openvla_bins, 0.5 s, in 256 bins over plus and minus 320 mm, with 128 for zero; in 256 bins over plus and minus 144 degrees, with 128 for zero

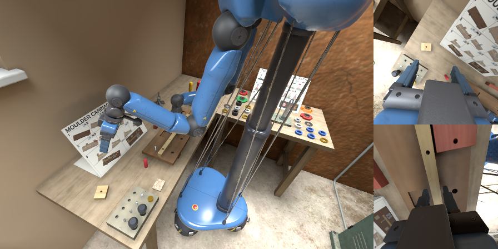R -70 37 1124, -8 76 64, 92 30 -24, 36. L -315 66 702, -41 71 57, 0 -63 78, 82. Base. Camera 814, 8 -78 -63

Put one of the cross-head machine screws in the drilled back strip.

138 79 150 133 116 121 98 140 179 126 127 135 124 75 128 128 128
